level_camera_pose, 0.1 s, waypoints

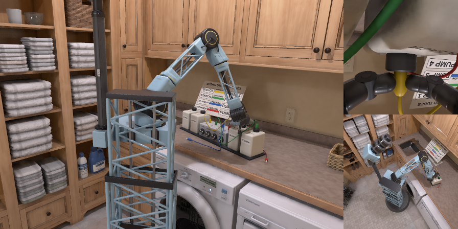R 507 514 1682, 38 43 82, -91 0 42, 10, tips 0 -18 157, 30 95 177, 0 15 159, -30 95 176. Base. Camera 1669, 1 27 96, 100 -2 0
R627628671538543582409500542010t500500500i500500500m500500500r500500500 B500500500

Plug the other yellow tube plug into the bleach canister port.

R627631671537544582409499542000t500515492m500477486r500501500
